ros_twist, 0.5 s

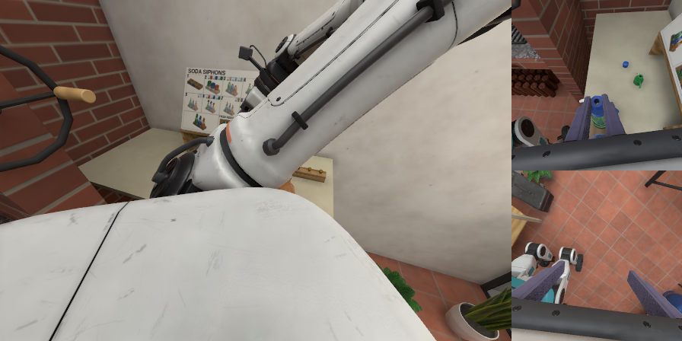R 264 -352 298, 0 0 -100, 0 -100 0, 128. L 90 560 298, -61 21 -76, 32 95 0, 21. Base. Head 79 38. Camera 86 85 532, 15 77 -62, 98 -19 0

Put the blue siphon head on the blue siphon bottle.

right_twist: {linear: {x: 0.000, y: 0.000, z: 0.000}, angular: {x: 0.00, y: 0.00, z: 0.00}}
right_gripper: {position: 0.128}
left_twist: {linear: {x: 0.143, y: -0.083, z: -0.012}, angular: {x: -0.01, y: 0.00, z: -0.09}}
left_gripper: {position: 0.011}
cmd_vel: {linear: {x: 0.000, y: 0.000}, angular: {z: 0.000}}
head: {pan: 0.00, tilt: 0.00}
